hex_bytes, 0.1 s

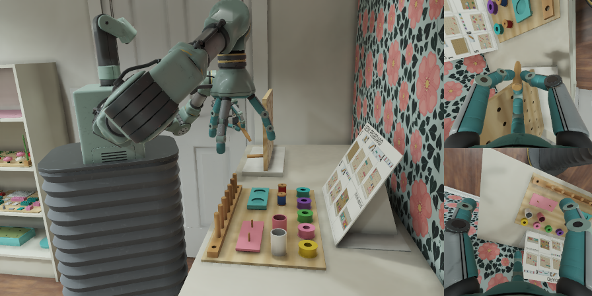R 20 179 738, 0 100 0, 37 0 93, 142, tips 0 -82 147, 71 41 147, -71 41 147. L 64 293 1397, 50 80 -34, -86 50 -10, 11, tips 0 13 146, 13 -7 146, -11 -6 146. Base. Camera 530, -1 26 96, 100 5 0

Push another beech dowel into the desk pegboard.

8018057FF8008008000008008008008008008008008008007B07EE7F582A8057FCFFF800800800800800800800800800800800800
